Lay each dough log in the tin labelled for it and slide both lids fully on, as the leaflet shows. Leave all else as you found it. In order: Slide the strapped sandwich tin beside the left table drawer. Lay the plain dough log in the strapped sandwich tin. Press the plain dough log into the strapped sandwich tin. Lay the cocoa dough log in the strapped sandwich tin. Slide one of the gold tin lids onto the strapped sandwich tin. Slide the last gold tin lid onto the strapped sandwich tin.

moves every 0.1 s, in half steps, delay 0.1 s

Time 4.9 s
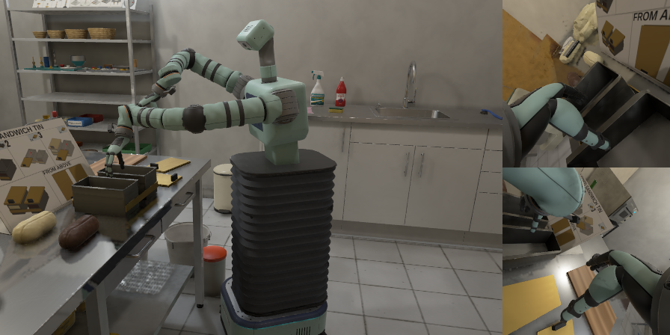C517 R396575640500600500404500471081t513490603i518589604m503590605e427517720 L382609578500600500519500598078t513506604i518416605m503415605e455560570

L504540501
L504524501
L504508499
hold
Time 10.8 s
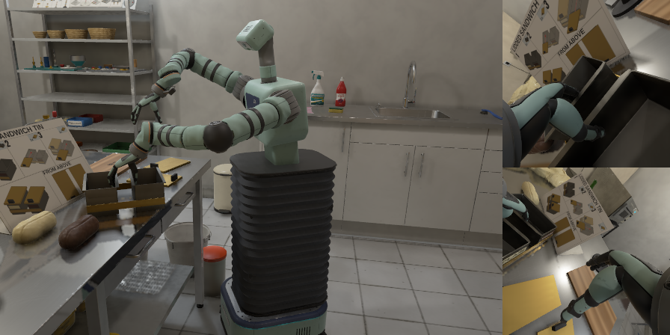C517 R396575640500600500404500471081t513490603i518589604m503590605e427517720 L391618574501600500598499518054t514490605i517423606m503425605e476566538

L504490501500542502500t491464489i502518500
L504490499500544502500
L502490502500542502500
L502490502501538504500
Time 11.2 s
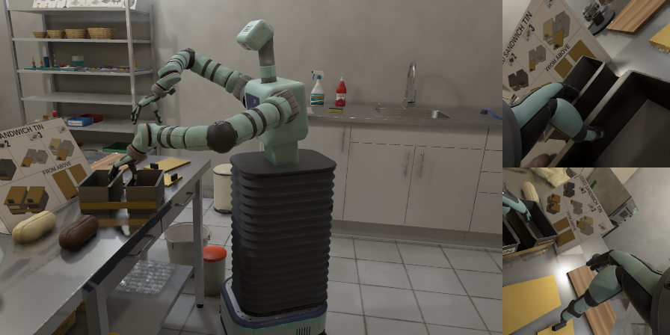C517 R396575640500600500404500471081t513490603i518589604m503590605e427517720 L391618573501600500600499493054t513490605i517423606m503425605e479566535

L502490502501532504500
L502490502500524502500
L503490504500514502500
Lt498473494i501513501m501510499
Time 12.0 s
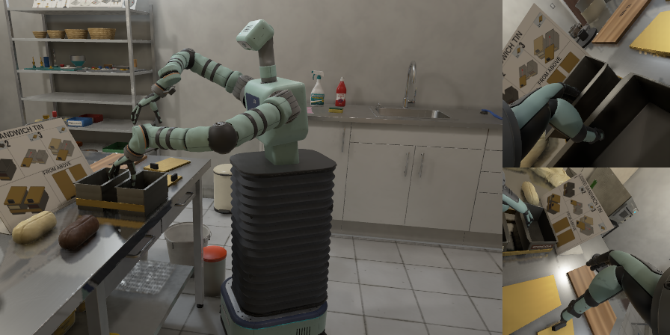C517 R396575640500600500404500471081t513490603i518589604m503590605e427517720 L391617574500600500595500470058t511493604i518421606m504423606e480566535

Lt500501500i500498500m500498500
L504498501500502500500t500505500i500495500m500495500
Lt501514499i500494499m500490499
Lt501513500i500493498m500491500
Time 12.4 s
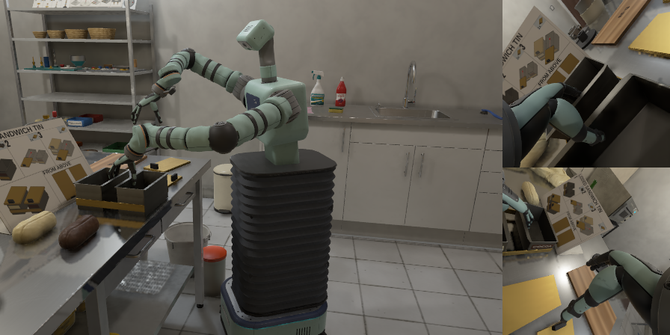C517 R396575640500600500404500471081t513490603i518589604m503590605e427517720 L391617574500600500595500469067t511496605i518414605m504419606e480566535

Lt501508500i500496498m500496500
Li500496498m500501500
Lt501499500m500503499
Lm500503500
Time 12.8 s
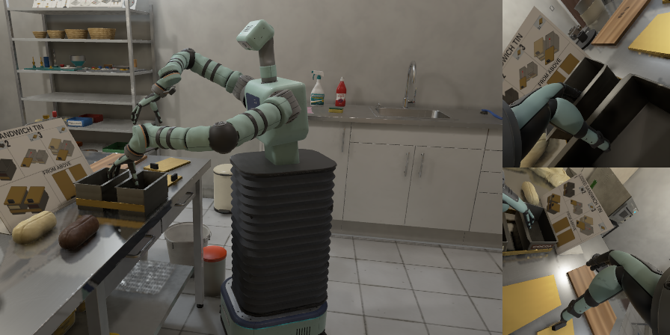C517 R396575640500600500404500471081t513490603i518589604m503590605e427517720 L391617574500600500595501469081t512507604i518410604m503413605e480566535

L502498500
hold
L502494502
L504474501i500498499
L504448501t500503499m500496500
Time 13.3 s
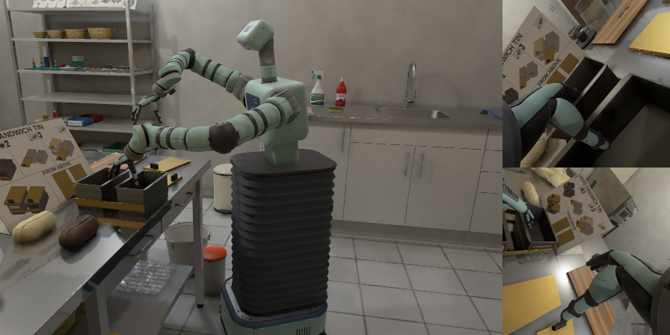C517 R396575640500600500404500471081t513490603i518589604m503590605e427517720 L391617574500600500595500469081t513506604i518410604m503416605e480566535

L502420502t500505499i500499500m500495500
L502404502t500504499i500499500
L502414502
L502436502m500499500
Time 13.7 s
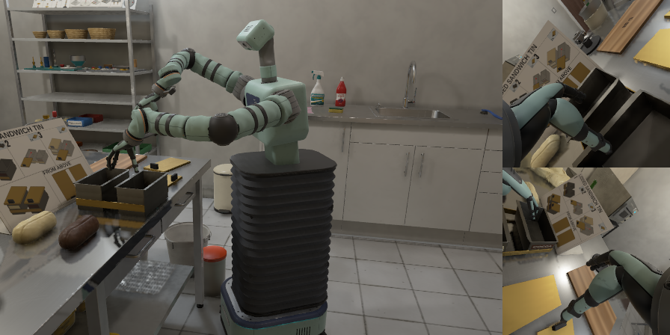C517 R396575640500600500404500471081t513490603i518589604m503590605e427517720 L391602573499600500595501469081t513510603i518410604m503411605e480558533

L502464500
hold
hold
hold
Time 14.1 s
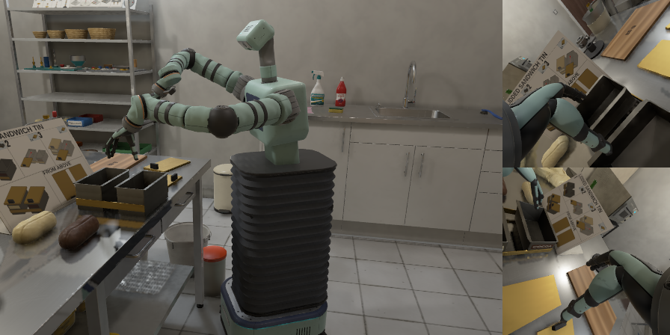C517 R396575640500600500404500471081t513490603i518589604m503590605e427517720 L391593573500600500595500469081t513510603i518411604m503411605e479554533

hold
hold
L501498504
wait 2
L502496502
hold
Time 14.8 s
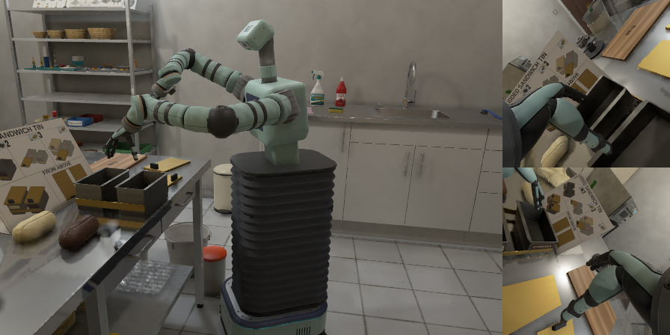C517 R396575640500600500404500471081t513490603i518589604m503590605e427517720 L391594574500600500595500469081t513510603i518411604m503411605e479554533

hold
B501503497
B505513488
B510526476
B515538464
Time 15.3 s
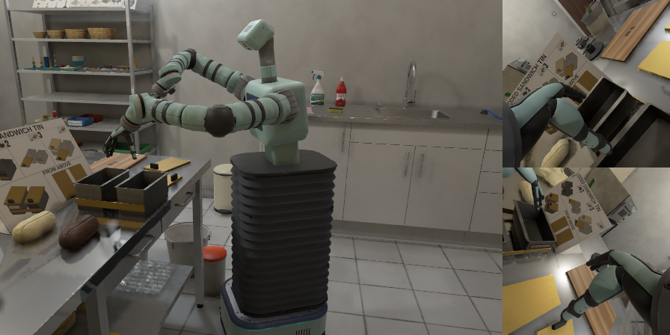C517 R396575641500600499403500474081t513490603i518589604m503590605e428517719 L389593575499600499594500466081t513510603i518411604m503411605e477554532

B519547455
L501500490500500500500 B522553451
B523554450
B521550452
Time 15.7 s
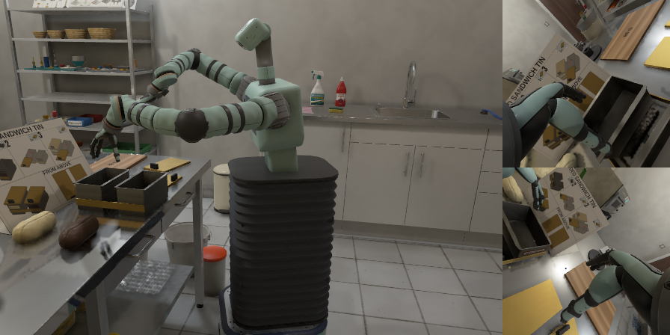C517 R392575634500600500401500487081t513490603i518589604m503590605e435517710 L376594570500600500589500454081t513510603i518411604m503411605e459554518

B518543459
B513533469
B508521480
hold
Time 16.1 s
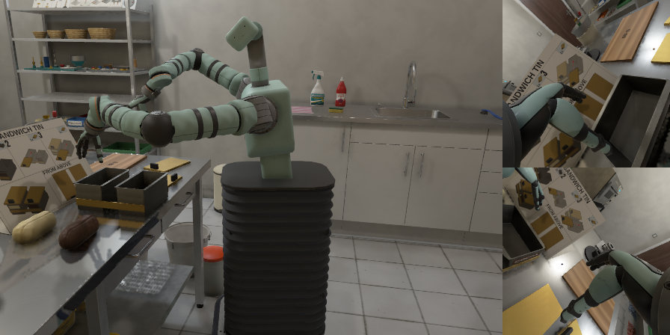C517 R388576631500600500400500499081t513490603i518589604m503590605e440517702 L365594569500600500583500444081t513510603i518411604m503411605e440554508

hold
hold
hold
hold
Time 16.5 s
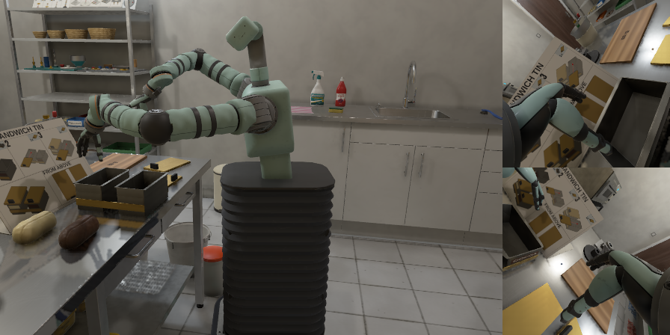C517 R389575633500600500400500499081t513490603i518589604m503590605e441517701 L365593571499600499582500443081t513510603i518411604m503411605e438554507

hold
hold
hold
hold
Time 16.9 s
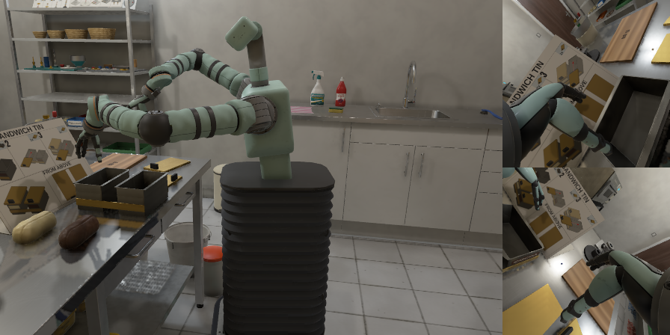C517 R388575631500600500400500499081t513490603i518589604m503590605e441517700 L365594570500600500582500443081t513510603i518411604m503411605e438554507

L498502486500492500500
L489508465500484500500
L483516446500476500500
L477520432500468500500
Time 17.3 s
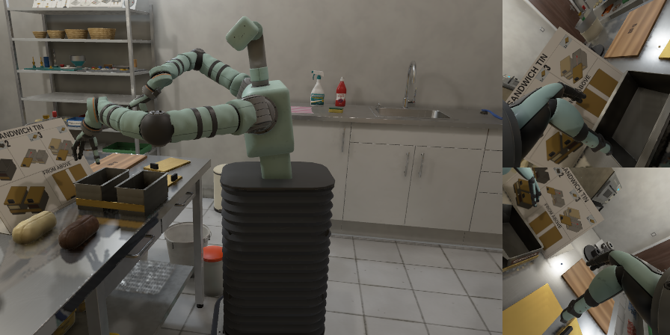C517 R389575632500600500400500499081t513490603i518589604m503590605e441517700 L363595565500600500587500450081t513510603i518411604m503411605e439554505

L476522427500464500500
L476522427500464500500
L474522425498464500500
L474522425498464500500
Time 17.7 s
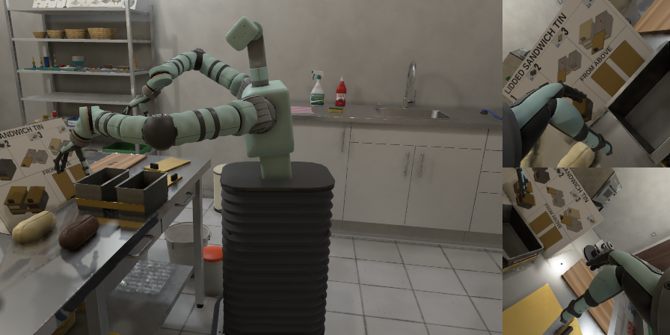C517 R389575632500600500400500499081t513490603i518589604m503590605e441517700 L357601548500600500597500475081t513510603i518411604m503411605e442556502

L476522425500464502500
L476522425500464502500
L474522425498464500500
L474522427498464500500
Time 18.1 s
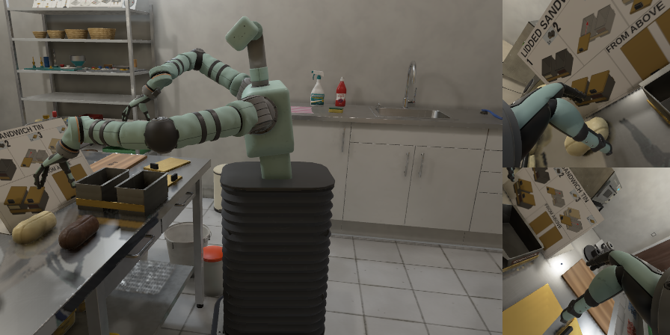C517 R389575632500600500400500499081t513490603i518589604m503590605e441517700 L351606531500600501600500502081t513510603i518411604m503411605e443557501

L476520427498464500500
L477520431498466500500
L481514446498474502500
L489508463498482502500
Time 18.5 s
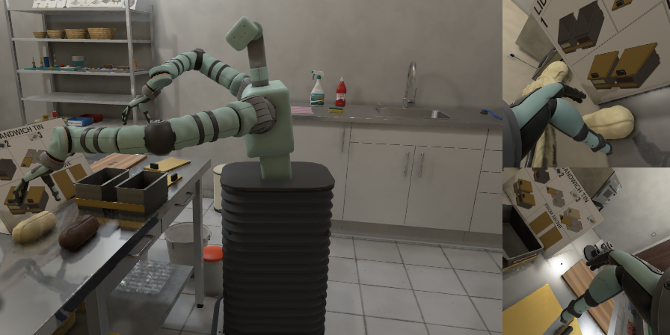C517 R389575632500600500400500499081t513490603i518589604m503590605e441517700 L345612515501600500596499528081t513510603i518411604m503411605e441560504

L495502480498490502500
hold
L502496502500498500500
hold
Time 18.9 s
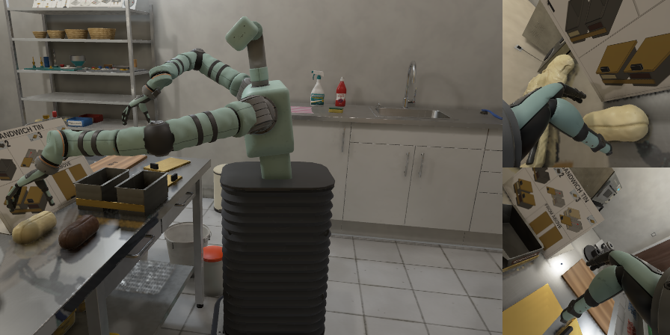C517 R389575632500600500400500499081t513490603i518589604m503590605e441517700 L344613511500600500594500534081t513510603i518411604m503411605e440561506

hold
L502496502
L502500502
L503516504
L505536505
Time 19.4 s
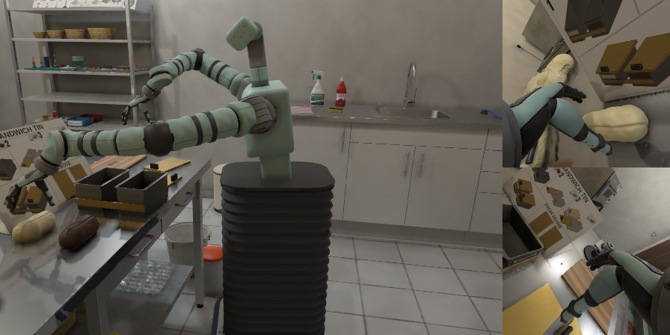C517 R389575632500600500400500499081t513490603i518589604m503590605e441517700 L344614512500600500594500535081t513510603i518411604m503411605e439561506

L505556505
L503566504t500492501i500503501m500503500
L502560502i500505501m500505500
L504546501i500505501e493520521
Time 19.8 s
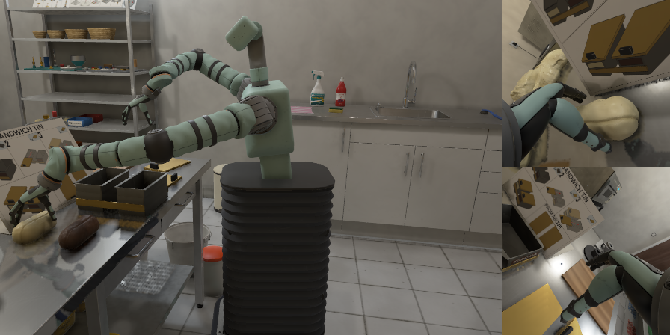C517 R389575632500600500400500499081t513490603i518589604m503590605e441517700 L344627512501600500594499535081t513506604i518413605m503412605e439567509

L504522501i500503500m500505500
L504504501i500499499m500505500
L504500501500498500500i500498499
Lt500496501i500501499m500506500
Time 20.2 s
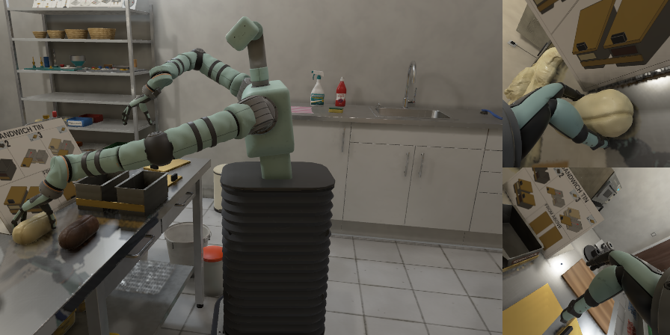C517 R389575632500600500400500499081t513490603i518589604m503590605e441517700 L344631512500600500594500534073t512504604i517420607m504416605e438569511

Lt500490500i500505498m500511500
Lt501486501i500498499m500512500
Lt501492501i500491498m500505501
Lt501490501i500498500m500504500
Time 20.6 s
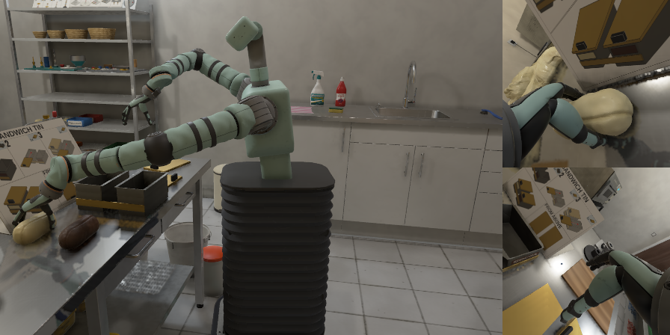C517 R389575632500600500400500499081t513490603i518589604m503590605e441517700 L344632513500600500594500535065t512499604i517421606m504422605e438569511

Lt501483500i500508501m500507500
Lt502477499i500514501m500509499
L502498500
Lt501482498i500507500m500510499
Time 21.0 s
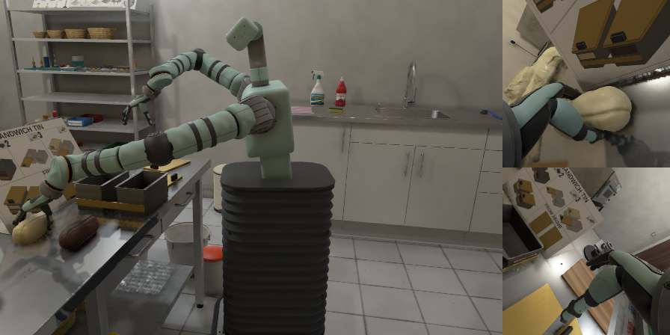C517 R389575632500600500400500499081t513490603i518589604m503590605e441517700 L344632513500600500594500535053t513490605i517426607m504423605e438569511

Lt501483497i500508499m500511499
Lt501483497i500508499m500511499
Lt501483497i500508499m500511499
Lt501483497i500509499m500512499
Lt501483497i500509499m500512499
L504488501t501483496i500509499m500512499
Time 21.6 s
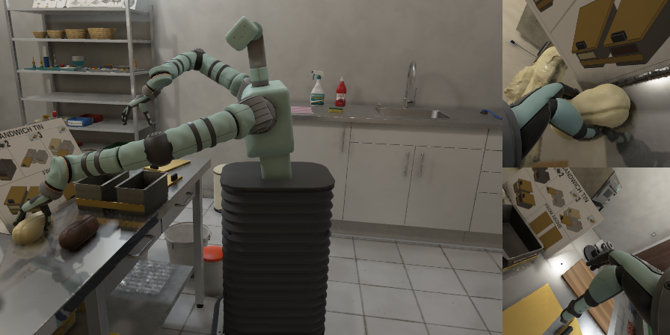C517 R389575632500600500400500499081t513490603i518589604m503590605e441517700 L344632512500600500594500535041t513483604i517432606m504429605e438569511

L504468501m500512499
L506442503t500486497i500507499m500510499
L514414512t500490498i500505499
L527398523t499493499i500502500m500507499
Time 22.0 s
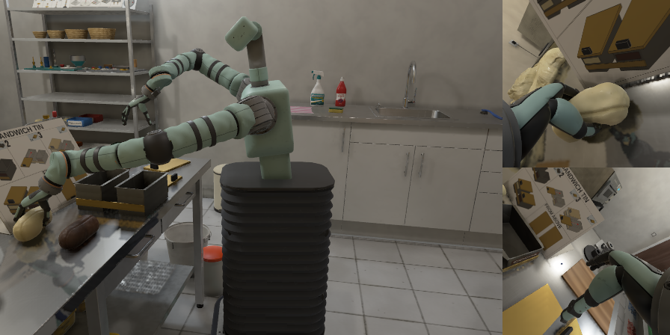C517 R388576632500600500400500499081t513490603i518589604m503590605e441517700 L344628512500600500594500535035t514481604i517434605m504433606e439567509

L546402538t499495500i500501500
L559418551500498500500t499493499i500502500
L569440561t500490498i500504499m500508498e522462471
L576456567500498498500t500488497i500505499e519466477
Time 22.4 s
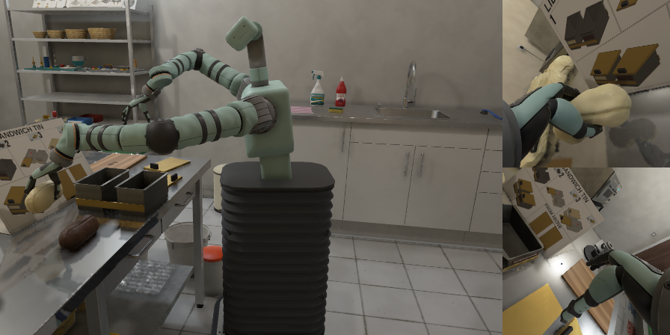C517 R389575632500600500400500499081t513490603i518589604m503590605e441517701 L353608520499600500593501536038t514484605i517433605m504433606e444557499

L580468570t500489498
L585476573500498498500
L585478573i500503500
L583480574500498498500t499492499
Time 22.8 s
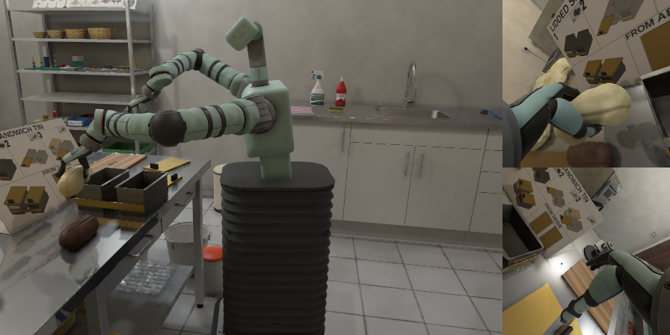C517 R389575632500600500400500499081t513490603i518589604m503590605e441517700 L369601535499600499593501537035t514482604i517434605m503434606e449551494

L583482574t499493499i500502500
L583482574501498496500t499494499m500506499
L583484574i500501500
L585486573500498498500t499495499
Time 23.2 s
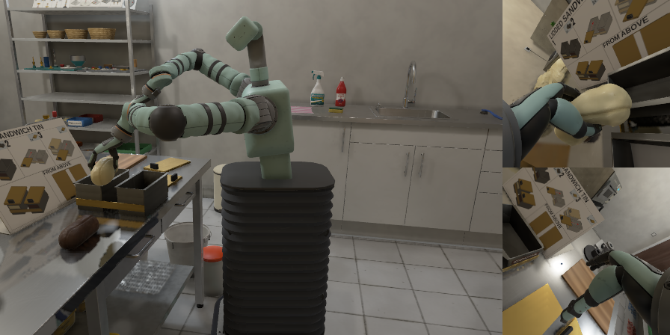C517 R389575632500600500400500499081t513490603i518589604m503590605e441517700 L387598550499600500592501539036t514482604i517434605m503434606e448547495

L582490572
L576500567500498498500
L555512549
L534518530t500493499
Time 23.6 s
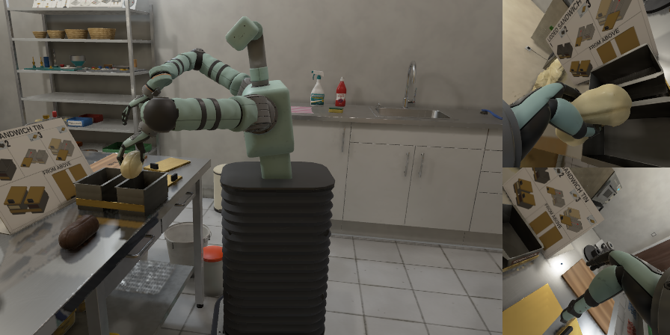C517 R389575632500600500400500499081t513490603i518589604m503590605e441517700 L404597565499600500592501540037t514483604i517434605m503434606e442544502

L518510514
L507500505
hold
L504496501t499494499
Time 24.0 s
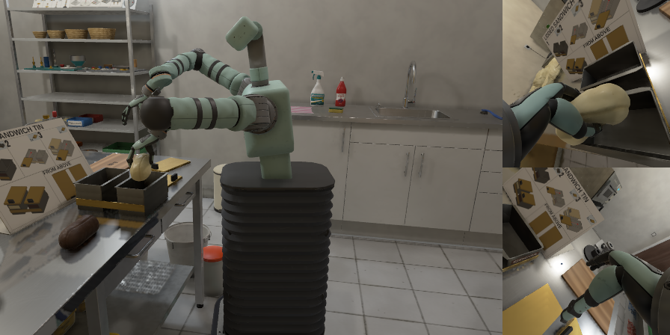C517 R388575632500600500400500499081t513490603i518589604m503590605e441517700 L408600569500600500592500540036t514483604i517434605m503434606e439544505

hold
Lt499495499m500505499
Li500501500
L502500500
L502516502
L502536502t500494499
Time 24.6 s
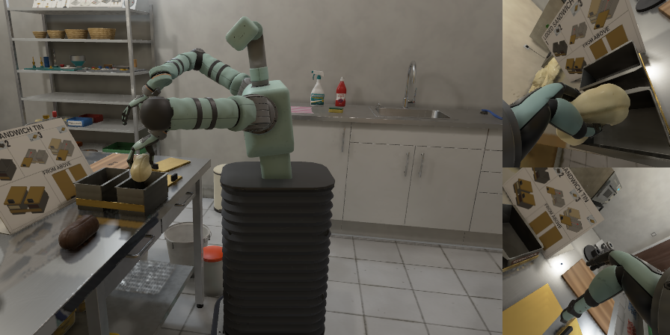C517 R389575632500600500400500499081t513490603i518589604m503590605e441517700 L408601569500600500592500540036t513483604i517433605m503434606e439545505

L502554500t500493499i500502500
L502564500
L502566502
L504562501t499495499i500501500
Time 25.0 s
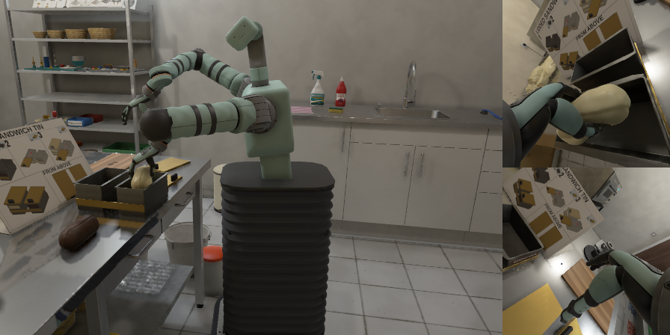C517 R389575632500600500400500499081t513490603i518589604m503590605e441517700 L408613569500600500592500540036t514482604i517433605m503434606e439553506

L504550499
L502536500t499496500
L502530502
L502524502t500496500i501500500m500504499
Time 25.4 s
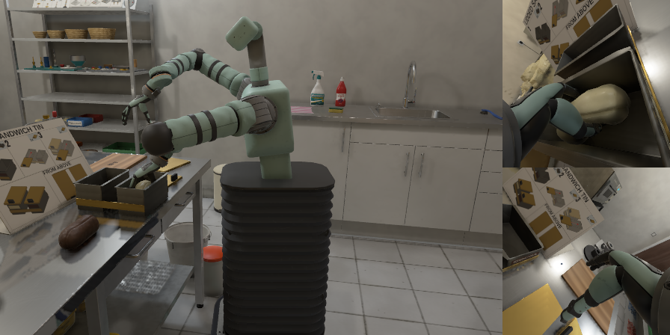C517 R389575632500600500400500499081t513490603i518589604m503590605e441517700 L408626569500600500592500540036t513483604i517433605m503434606e439562507

L502512500t500501500i500498500m500500499
L504500499t500509500i500494500m500494500
Lt499512500i500493500m500492500
Lt499512500m501492500
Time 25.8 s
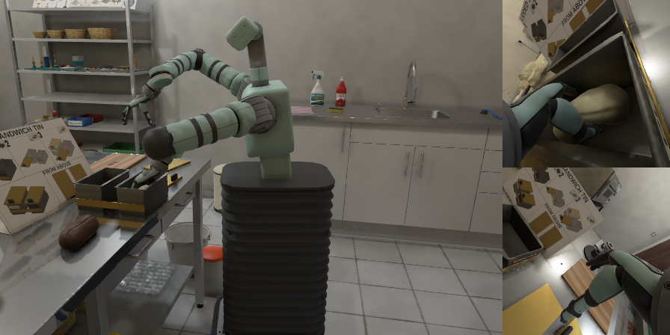C517 R389575632500600500400500499081t513490603i518589604m503590605e441517700 L408629569500600500592500540042t513486605i517431605m503432606e439565507

Lt500506500m500496500
hold
hold
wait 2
L502474500
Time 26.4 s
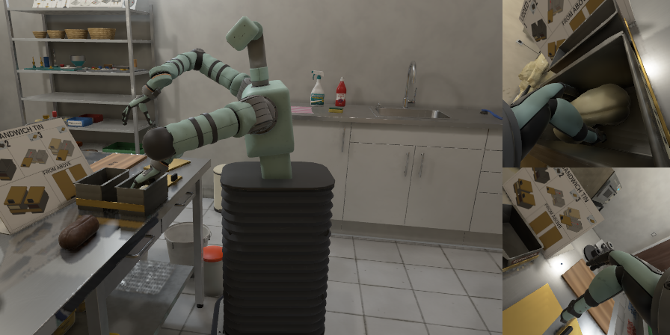C517 R389575632500600500400500499081t513490603i518589604m503590605e441517700 L408629569500600500592500540058t513496605i518426605m503425606e439565507

L502446500
L502420502
L502400500t500504499i500495500m501496499
L499392496t500510499i500490500m500490499
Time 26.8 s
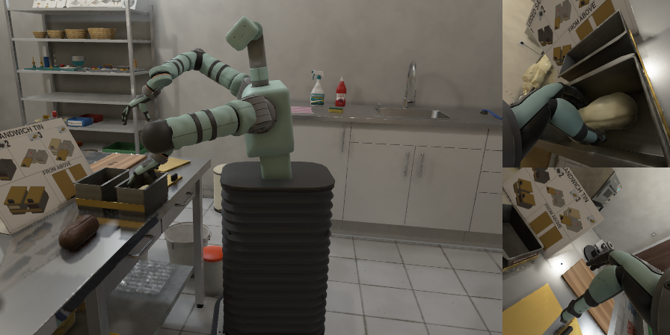C517 R389575632500600500400500499081t513490603i518589604m503590605e441517700 L408619569500600500592500540058t513496605i518426605m503425606e439558506

L497396490t500514499i500489500m500486500
L488418473i500492499
L479446452i500495499
L468480430i500497499
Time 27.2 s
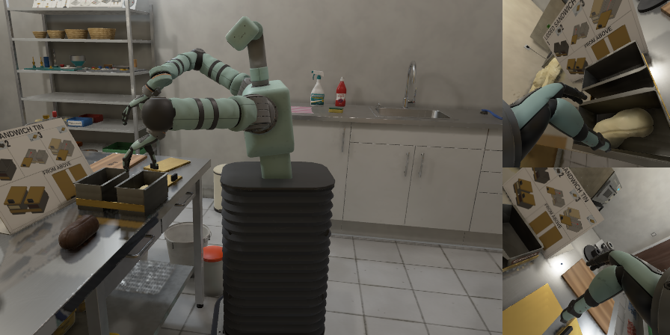C517 R389575632500600500400500499081t513490603i518589604m503590605e441517700 L407599566500600500592500540081t513509604i518414605m503412606e442544503

L460510413
L457524407500502500500
L457526407
L457526407
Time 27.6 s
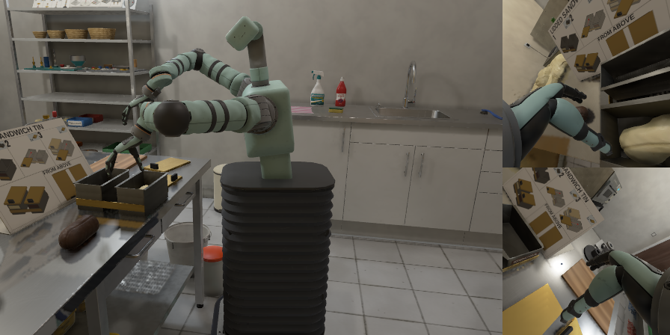C517 R389575632500600500400500499081t513490603i518589604m503590605e441517700 L398599549501600500592499540081t513510603i518412605m503411606e453545491

L457526407
L457528407498502502500
L457528407
L457528409
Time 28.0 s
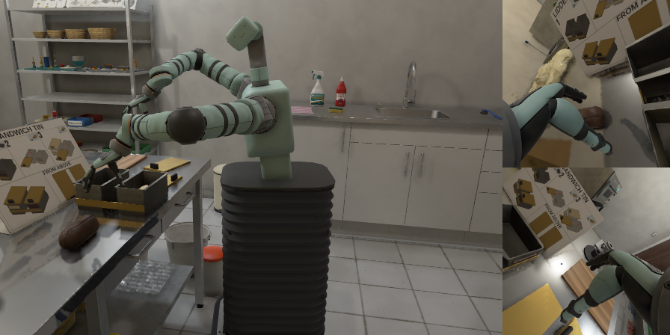C517 R389575632500600500400500499081t513490603i518589604m503590605e441517700 L389606528501600500592499539081t513510603i518413605m503411606e462548484

L460526413500500502500
L468520430
L479512452
L489504477
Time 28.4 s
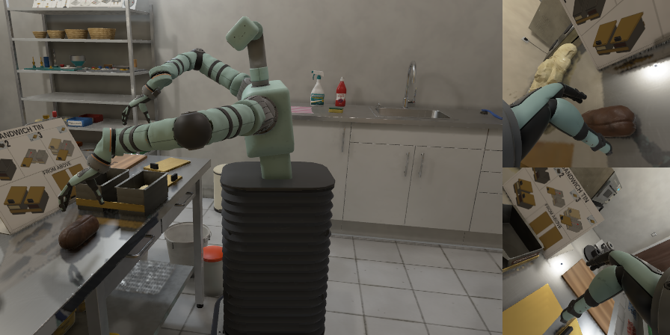C517 R389575632500600500400500499081t513490603i518589604m503590605e441517700 L380612509501600500592499538081t513510603i518413605m503411606e466550482

L497500492
hold
hold
L502498502500502500500
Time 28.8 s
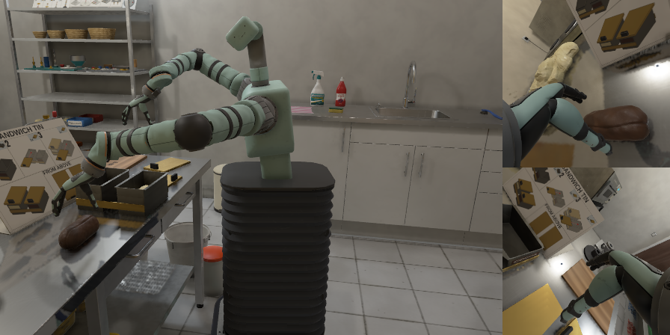C517 R389575632500600500400500499081t513490603i518589604m503590605e441517700 L378613505500600500592500538081t513510603i518413605m503411606e466551482

hold
L502496502
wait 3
L501494504
hold
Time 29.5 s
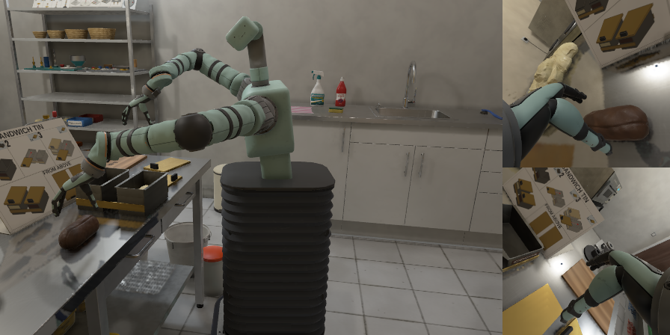C517 R389575632500600500400500499081t513490603i518589604m503590605e441517700 L378613505500600500593500537081t513510603i518413605m503411606e466551482

L502496502
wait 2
L502516502
L501540504500502500500
L501558504e487526508
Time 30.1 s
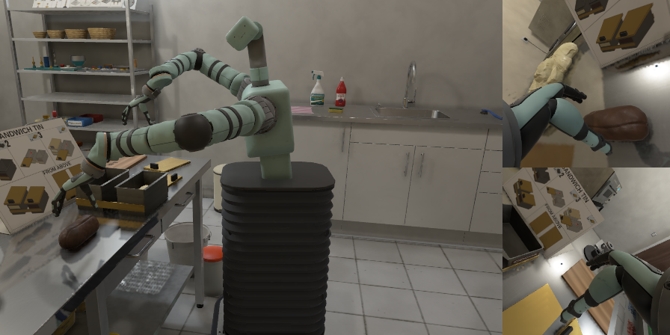C517 R389575632500600500400500499081t513490603i518589604m503590605e441517700 L378614505500600500593500537081t513510603i518413605m503411606e465552482

L502566502t500493501i500503500m500502499
L502558502t500492501i500505500m500505499
L502544502i500503500m500504500
L502524502i500500499m500506500
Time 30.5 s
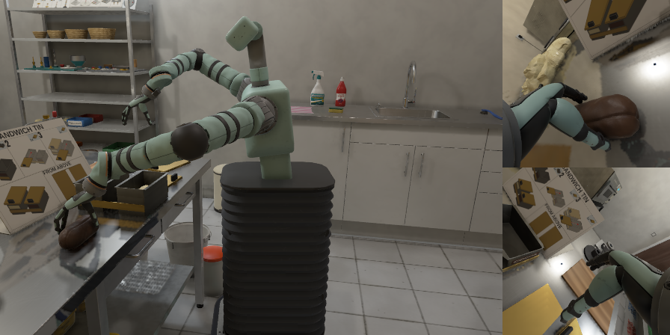C517 R389575632500600500400500499081t513490603i518589604m503590605e441517700 L378628506501600500593499536077t513505604i517418606m503413605e463558484

Li500498499
Li500498499
L502502502500500500500t500494501i500495499m500502501
Lt501486502i500499500m500505501
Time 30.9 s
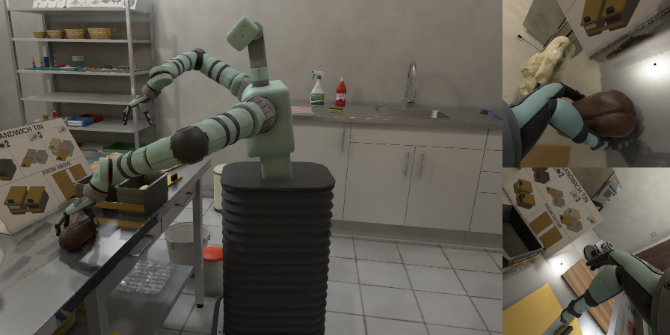C517 R389575632500600500400500499081t513490603i518589604m503590605e441517700 L378631506500600500593500536074t512504604i517420607m503416605e463560484

Lt501478501i500506501m500508501
Lt502478500i500509501
Lt501481499m500508500
L502500500t501483499i500506500m500509500
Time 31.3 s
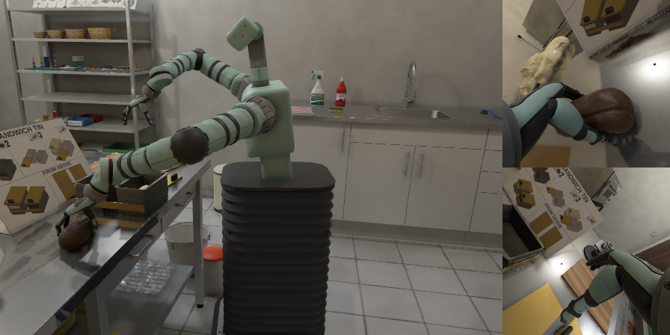C517 R389575632500600500400500499081t513490603i518589604m503590605e441517700 L378631506500600500593500536061t512494605i517423607m503418605e463560484

Lt501483498i500507499m500511500
Lt501484498i500508499m500511500
Lt501484497i500508499m500511500
Lt501484497i500508499m500511499
Lt501483497i500508499m500512499
Lt501483497i500509499m500512499
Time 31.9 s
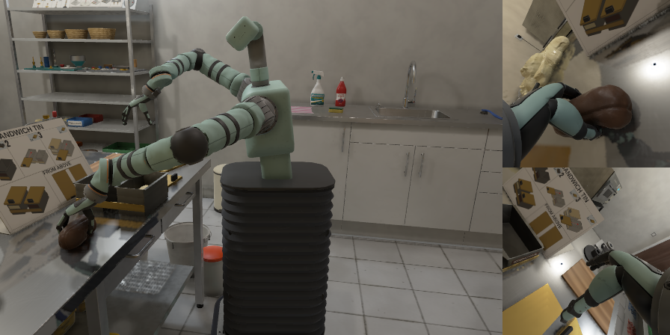C517 R389575632500600500400500499081t513490603i518589604m503590605e441517700 L378632506500600500593500536046t513485604i517430606m504424605e463560484

L502486502t501483496i500509498m500512499
L502464502t501483496i500509498m500512499
L501436508t501483496i500510499m500512499
L500408518t500485497i500508499
